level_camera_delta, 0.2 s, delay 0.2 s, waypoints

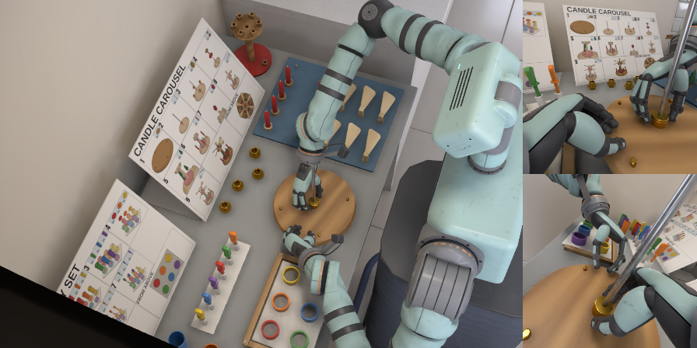R 6 1615 755, 27 94 -23, -68 2 -73, 31, tips 13 18 105, 18 60 106, 4 62 105. L -19 1614 671, 24 72 65, 94 1 -35, 16, tips 13 -25 105, 18 -54 105, 4 -54 105. Base. Camera 2453, -7 89 46, 100 8 0

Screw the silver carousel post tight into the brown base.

R502501498499451498501t500500499m500502501 L500505500499500499502t500500500i500501500m499497502 B500500501
